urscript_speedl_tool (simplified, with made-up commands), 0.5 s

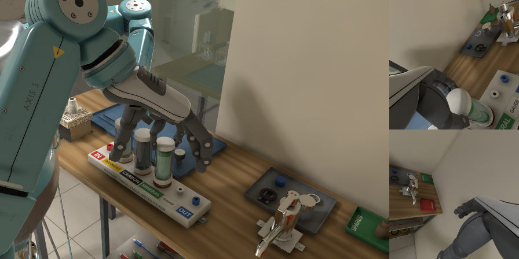R -20 305 403, 0 100 0, 100 0 2, 96, tips 15 -12 123, 21 106 124, 4 106 125. L -23 597 851, -2 100 -1, -83 -3 -56, 49, tips 13 -13 124, 24 -77 125, 6 -77 125. Base. Camera 771, 5 53 84, 99 -10 0

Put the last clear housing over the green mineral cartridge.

right: speedl(in_tool([0.000, 0.000, 0.000, 0.00, 0.00, 0.00]), a=5)
right: rq_move(0)
right: set_thumb([0.000, 0.000, 0.000])
right: set_index([0.000, 0.000, 0.000])
right: set_middle([0.000, 0.000, 0.000])
left: speedl(in_tool([0.002, 0.002, 0.001, -0.01, -0.05, 1.87]), a=5)
left: rq_move(164)
left: set_thumb([0.000, 0.000, 0.000])
left: set_index([0.000, 0.000, 0.000])
left: set_middle([0.000, 0.000, 0.000])
set_base([0.000, 0.000, 0.000])
